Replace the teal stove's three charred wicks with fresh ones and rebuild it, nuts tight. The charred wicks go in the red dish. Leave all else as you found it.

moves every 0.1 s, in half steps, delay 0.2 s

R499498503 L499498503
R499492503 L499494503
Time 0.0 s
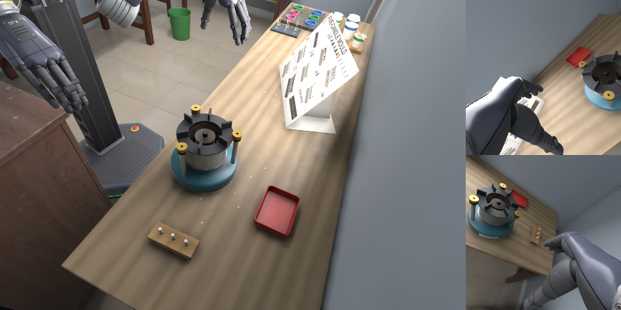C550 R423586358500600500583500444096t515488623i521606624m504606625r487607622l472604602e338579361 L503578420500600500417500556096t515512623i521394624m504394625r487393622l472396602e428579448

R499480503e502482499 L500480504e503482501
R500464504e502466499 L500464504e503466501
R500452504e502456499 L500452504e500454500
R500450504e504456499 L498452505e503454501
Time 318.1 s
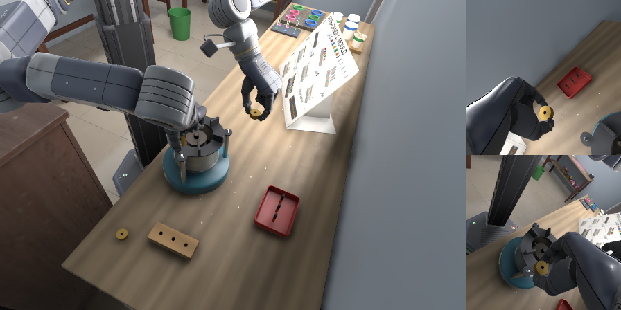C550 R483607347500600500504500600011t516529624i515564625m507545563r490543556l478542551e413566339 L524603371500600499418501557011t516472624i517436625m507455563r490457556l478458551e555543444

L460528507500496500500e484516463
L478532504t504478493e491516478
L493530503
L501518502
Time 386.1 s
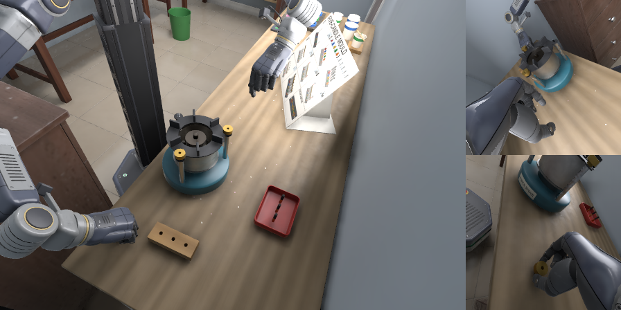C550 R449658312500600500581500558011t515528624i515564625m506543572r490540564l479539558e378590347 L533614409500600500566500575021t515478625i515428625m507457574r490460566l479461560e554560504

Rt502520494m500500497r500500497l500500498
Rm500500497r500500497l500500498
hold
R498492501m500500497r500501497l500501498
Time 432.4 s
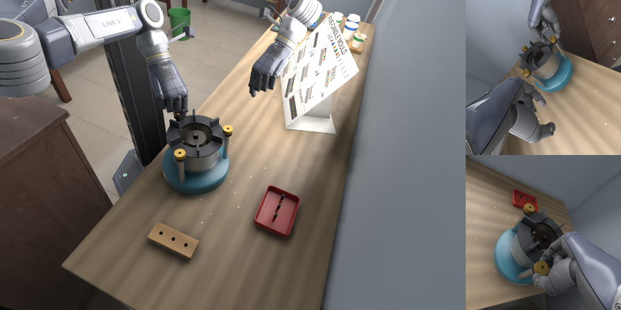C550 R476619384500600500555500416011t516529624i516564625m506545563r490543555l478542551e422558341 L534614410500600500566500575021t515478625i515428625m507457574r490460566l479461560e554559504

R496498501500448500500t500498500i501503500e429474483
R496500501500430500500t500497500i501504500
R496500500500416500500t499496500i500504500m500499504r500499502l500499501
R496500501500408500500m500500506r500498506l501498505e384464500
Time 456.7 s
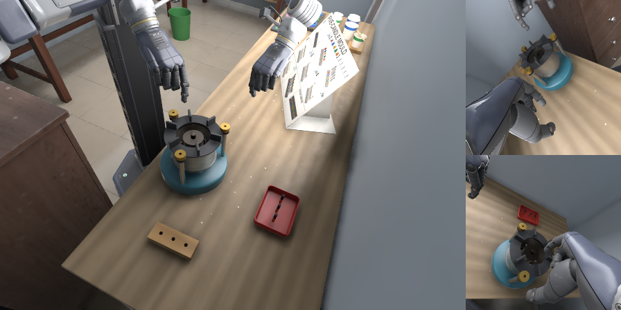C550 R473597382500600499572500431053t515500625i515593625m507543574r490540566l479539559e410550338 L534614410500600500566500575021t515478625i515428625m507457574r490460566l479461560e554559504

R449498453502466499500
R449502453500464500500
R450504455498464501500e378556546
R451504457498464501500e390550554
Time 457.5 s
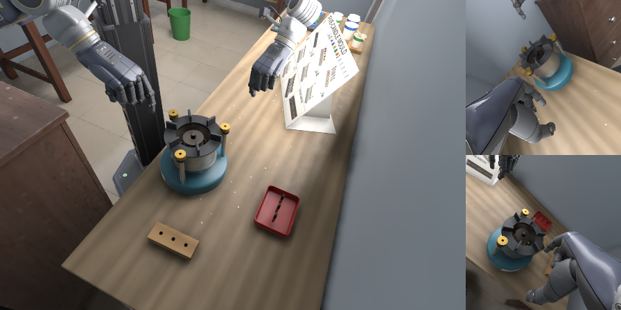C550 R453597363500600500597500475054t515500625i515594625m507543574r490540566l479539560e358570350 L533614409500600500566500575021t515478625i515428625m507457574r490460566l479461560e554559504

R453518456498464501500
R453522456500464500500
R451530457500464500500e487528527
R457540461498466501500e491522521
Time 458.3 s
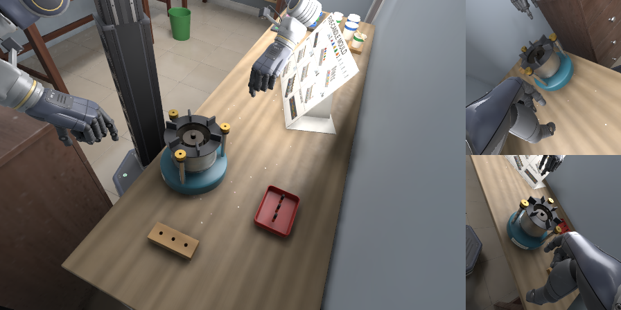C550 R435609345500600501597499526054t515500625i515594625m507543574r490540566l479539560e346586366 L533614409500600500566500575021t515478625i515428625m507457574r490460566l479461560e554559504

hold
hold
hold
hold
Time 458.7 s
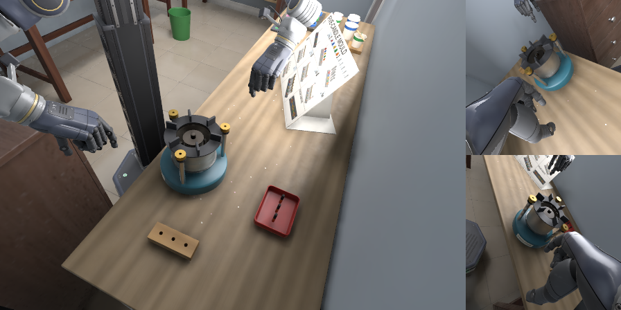C550 R434614344500600500595500531054t515500625i515594625m507543574r490540566l479539560e347589367 L533614409500600500566500575021t515478625i515428625m507457574r490460566l479461560e554559504

hold
R500500500
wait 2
R501498502
hold
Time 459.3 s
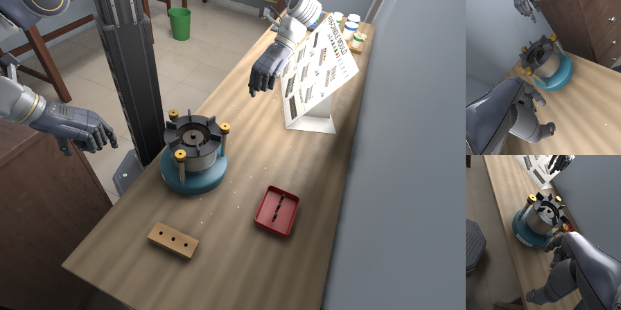C550 R434614344500600500595500531054t515500625i515594625m507543574r490540566l479539560e347589367 L533614409500600500566500575021t515478625i515428625m507457574r490460566l479461560e554559504

hold
hold
hold
hold
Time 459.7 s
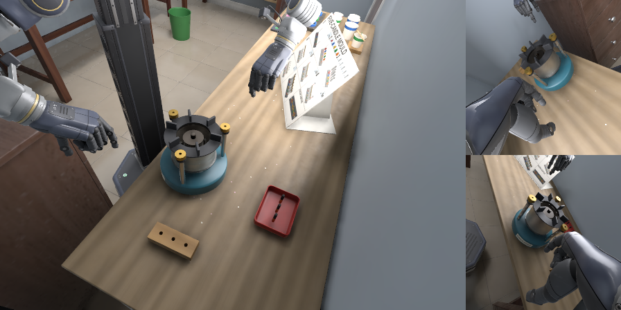C550 R434613344500600500595500531054t515500625i515594625m507543574r490540566l479539560e347589367 L533614409500600500566500575021t515478625i515428625m507457574r490460566l479461560e554559504

hold
hold
hold
hold
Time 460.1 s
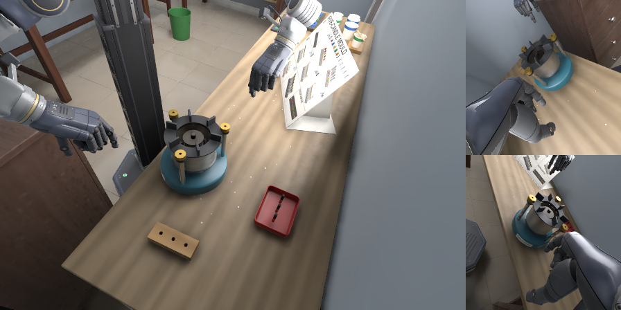C550 R434613344500600500595500531054t515500625i515594625m507543574r490540566l479539560e347589367 L533614409500600500566500575021t515478625i515428625m507457574r490460566l479461560e554559504

done
